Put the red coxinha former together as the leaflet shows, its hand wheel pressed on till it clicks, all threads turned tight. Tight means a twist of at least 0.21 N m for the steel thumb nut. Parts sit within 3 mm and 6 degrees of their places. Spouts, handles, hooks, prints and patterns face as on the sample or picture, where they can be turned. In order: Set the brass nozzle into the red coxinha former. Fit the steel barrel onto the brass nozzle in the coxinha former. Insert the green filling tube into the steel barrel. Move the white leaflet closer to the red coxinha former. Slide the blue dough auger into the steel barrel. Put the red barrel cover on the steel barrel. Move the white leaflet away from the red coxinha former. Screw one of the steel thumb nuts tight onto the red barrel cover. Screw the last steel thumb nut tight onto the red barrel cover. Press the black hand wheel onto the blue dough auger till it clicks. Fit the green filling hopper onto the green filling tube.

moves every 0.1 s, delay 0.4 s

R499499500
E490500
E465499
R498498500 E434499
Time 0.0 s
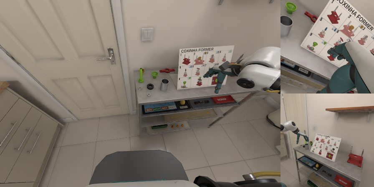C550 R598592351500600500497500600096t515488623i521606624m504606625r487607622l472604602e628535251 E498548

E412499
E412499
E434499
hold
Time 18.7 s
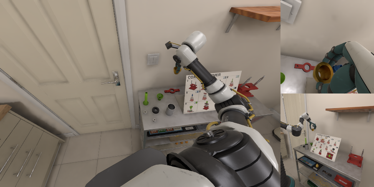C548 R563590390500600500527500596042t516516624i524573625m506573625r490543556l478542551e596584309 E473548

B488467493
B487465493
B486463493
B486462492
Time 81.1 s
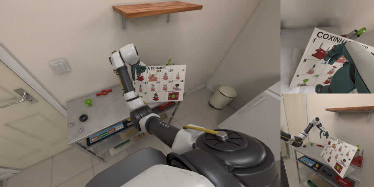C548 R497605390499600493539507592056t515511624i524582626m507581625r490540566l479539559e505603311 E473548

B507499516
B515497534
B523496551
B529496563
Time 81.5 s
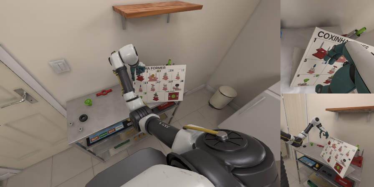C548 R497605390499600493539507592056t515511624i524582626m507581625r490540566l479539559e504604311 E473548

B532496569
B533496570
B530496566
B525496556
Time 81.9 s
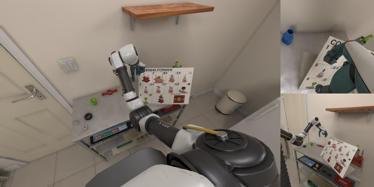C548 R496605391498600493539507592056t515511624i524582626m507581625r490540566l479539559e502604314 E473548

B518497541
B510498523
hold
hold
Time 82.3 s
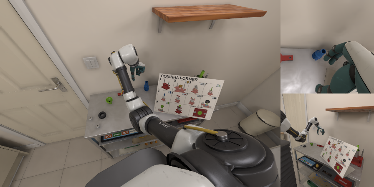C548 R496606390499600492539508592056t515511624i524582626m507581625r490540566l479539559e503603310 E473548

hold
hold
hold
R507504504500502500500
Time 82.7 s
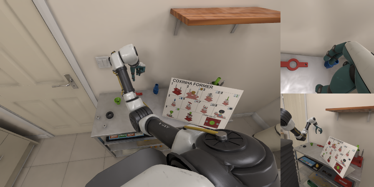C548 R497605389499600493539507592056t515511624i524582626m507581625r490540566l479539559e505604309 E473548

R517509506501504500500
R529517511502507499500
R536522516502509499500
R541525520502510499500
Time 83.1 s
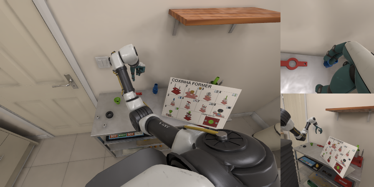C548 R497605391499600493539507592056t515511624i524582626m507581625r490540566l479539559e505604311 E473548

R543526522502510499500
R543527523502510499500
R542527523502511499500
R540525521503510499500
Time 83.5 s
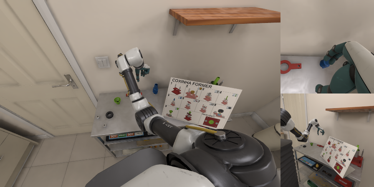C548 R508613396499600494548505588056t515511624i524582626m507581625r490540566l479539559e516607313 E473548

R537524519503509499500
R530525514502508499500
R522526510502508500500
R512525505502506500500
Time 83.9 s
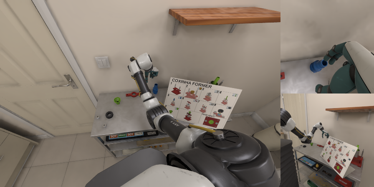C548 R525624405499600496560503580056t515511624i524582626m507581625r490540566l479539559e528608316 E473548

R506521502
R501512499
hold
hold
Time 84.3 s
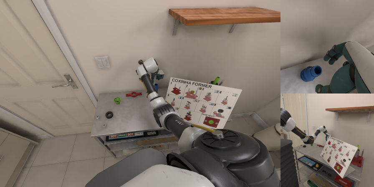C548 R536635411500600499568501573056t515511624i524582626m507581625r490540566l479539559e534609316 E473548

hold
R501503502t500505500i500495500m500495500
R503509504
R503517504t500505500i500495500m500495500
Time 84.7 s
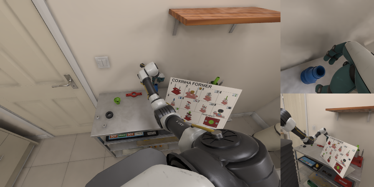C548 R537640411500600500569500572056t515511624i524582626m507581625r490540566l479539559e534609316 E473548

R501520501t500504500i500494500m500495500
R499520499t500504500i500494500m500495500
R499516498t500504500i500494500m500495500
Rt500504500i500494500m500495500
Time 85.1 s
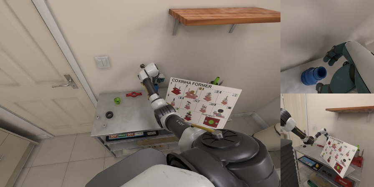C548 R538643413500600500569500572046t515516624i524577626m506577625r490540566l479539559e534609316 E473548

R500502498t500504500i500494500m500495500
Rt500504500i500494500m500495500
Rt500504500i500494500m500495500
Rt500504500i500494500m500495500
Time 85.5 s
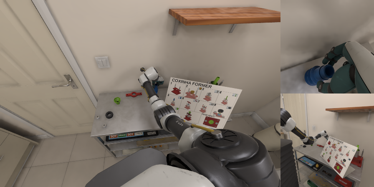C548 R538650413500600500569500572035t515520624i524570626m506570625r490540566l479539559e534610315 E473548

Ri500497499m500498499
Rt501512498i499494498m500496498r500501498l500501498
Rt501521494i498491496m499492496r500500497l501500497
Rt502522493i498490496m499491496l501501497
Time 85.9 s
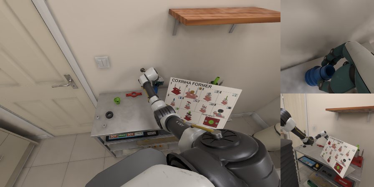C548 R538651413500600500569500572028t515522625i524564626m507566626r490540566l479539559e534610315 E473548

Rt502523493i498488496m499489496r500500497l501501497
Rt502521494r500500497
R499493499l500500498
R499484499r500500497l500500498
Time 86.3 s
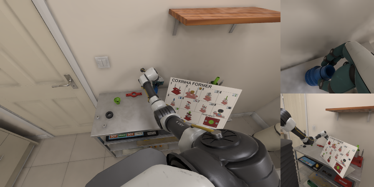C548 R538651413500600500569500572025t515525624i524564625m506565625r490540563l479539557e534610315 E473548

R499471499500498499500
R499458498500494499500t502522494r500501497l500501498
R498449497500490500500
R496444496500489500500
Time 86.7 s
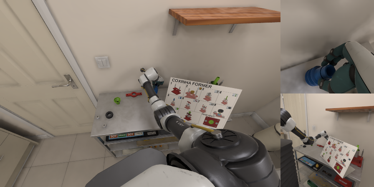C548 R538649413500600500569500572025t515525624i524564625m505565625r490540560l479540554e534610315 E473548

R495444494500489500500r500501499l500501498
R493443493500488500500
R492445492500488500500
R492444492500489500500r499501499
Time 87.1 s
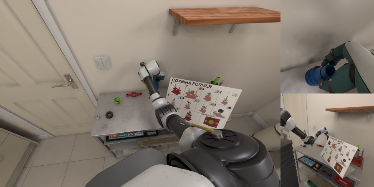C548 R537632412500600500561500579025t515525624i524564625m505565625r490541557l478541552e536608317 E473548

R492447492500490500500
R493452493500490500500
R494461494500492500500
R496469495500494500500
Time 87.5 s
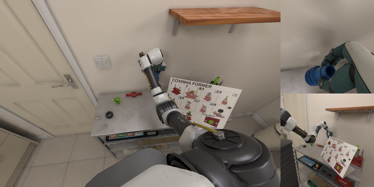C548 R535611410501600500548499588025t515525624i524564625m505565625r490542557l478542551e536604321 E473548

R497480496500496500500
R499489498
hold
hold
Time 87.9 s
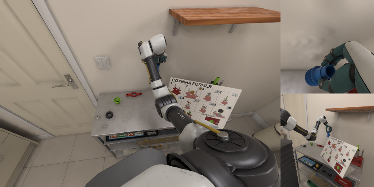C548 R533595408501600500538499592025t515525624i524564625m505565625r490542556l478542551e534598325 E473548

hold
hold
R499498498 B498497498
B495491495
B491483491
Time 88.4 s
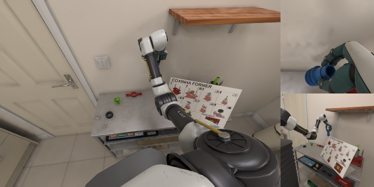C548 R532593408501600500536499593025t515525624i524564625m505565625r490542556l478542551e534597326 E473548

B488477487
R504499498500500501500 B484471483
B482467481
B480464479
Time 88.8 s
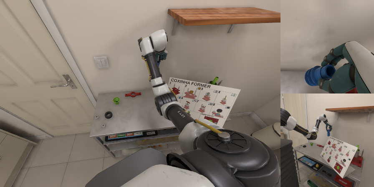C548 R533593408501600500536499593025t515525624i524564625m505565625r490542556l478542551e537597326 E473548

B479462478
B478461477
B478460477
B480463478
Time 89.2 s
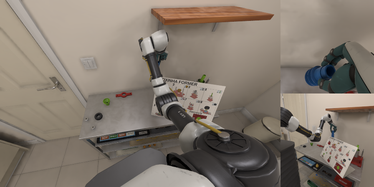C548 R533593408500600500536500593025t515525624i524564625m505565625r490542556l478542551e535597326 E473548

B481466480
B483469482
B486474485
B490480489
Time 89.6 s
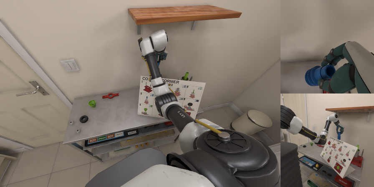C548 R532593408500600500536500593025t515525624i524564625m505565625r490542556l478542551e534597326 E473548

B493487492
B497494496
hold
hold
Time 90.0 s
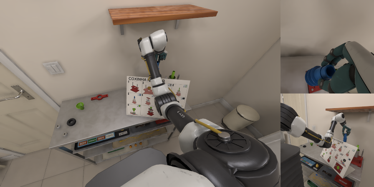C548 R531593408500600500536500593025t515525624i524564625m505565625r490542556l478542551e532597326 E473548

hold
hold
hold
hold
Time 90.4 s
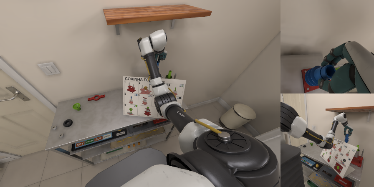C548 R531593408500600500536500593025t515525624i524564625m505565625r490542556l478542551e534597326 E473548

hold
hold
R509496494500497500500
R521495490500494500500
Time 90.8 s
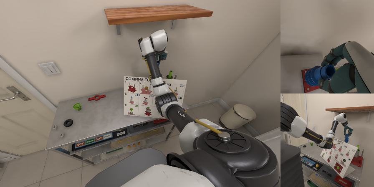C548 R532593408500600500536500593025t515525624i524564625m505565625r490542556l478542551e534597326 E473548

R534493487500491500500
R538492488500489500500
R538491492500489500500
R533491497500489500500
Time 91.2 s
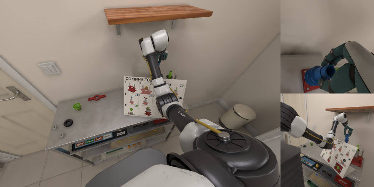C548 R536593406500600500533500594025t515525624i524564625m505565625r490542556l478542551e540598326 E473548

R528492504500490500500
R525492512500491500500
R523493522500490500500
R521492529500489500500
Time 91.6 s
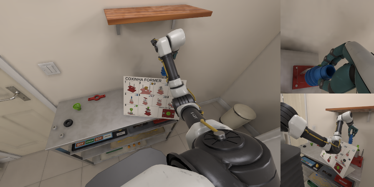C548 R550590404500600500519500598025t515525624i524564625m505565625r490542556l478542551e560597324 E473548

R518496529500490500500
R513500524500492500500
R507507514500495499500
R502511505501497499500
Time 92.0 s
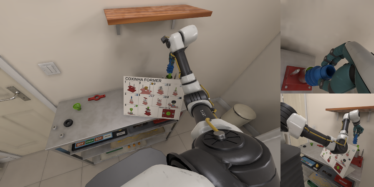C548 R559588412500600500505500600025t515525624i524564625m505565625r490542556l478542551e568590326 E473548

R500509499
hold
hold
hold
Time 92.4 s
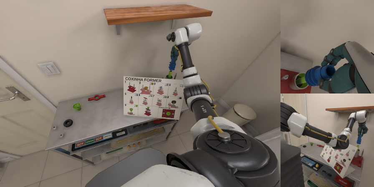C548 R563591418501600499497501600025t515525624i524564625m505565625r490542556l478542551e567586328 E473548

R499498499
R499499499
R500501499
R500503498
R500504498
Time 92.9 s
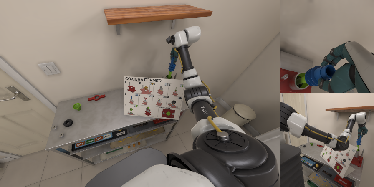C548 R563592418501600500497500600025t515525624i524564625m505565625r490542556l478542551e567587327 E473548

R499504498
R499504499
R499504499
R499502498
